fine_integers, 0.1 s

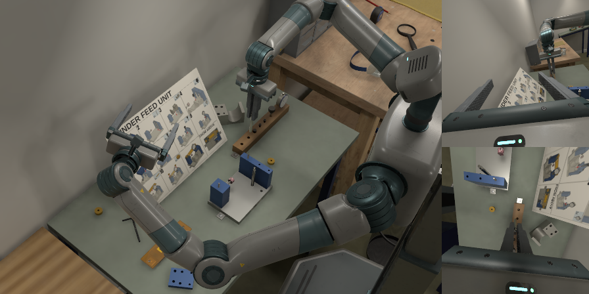R 547 -81 162, 0 0 -100, 98 -18 0, 8. L 697 286 393, 24 -96 -17, -95 -20 -23, 128. Camera 72 1131 1487, 28 -59 -76, -88 -48 4
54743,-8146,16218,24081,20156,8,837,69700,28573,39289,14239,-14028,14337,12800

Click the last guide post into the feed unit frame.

50905,-3155,19460,23981,20263,-5,37,69718,28606,39283,14242,-14040,14341,12800
